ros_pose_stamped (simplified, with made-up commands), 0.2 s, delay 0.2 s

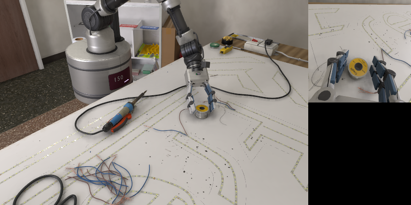R 672 -28 42, 62 -52 -59, -64 -77 0, 67. Camera 1053 -728 585, -56 62 -56, 74 67 -1
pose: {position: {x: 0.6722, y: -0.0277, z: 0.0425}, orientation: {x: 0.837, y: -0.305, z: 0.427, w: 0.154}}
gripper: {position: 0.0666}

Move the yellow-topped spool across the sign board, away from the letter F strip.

pose: {position: {x: 0.6722, y: -0.0276, z: 0.0425}, orientation: {x: 0.837, y: -0.306, z: 0.427, w: 0.154}}
gripper: {position: 0.0467}
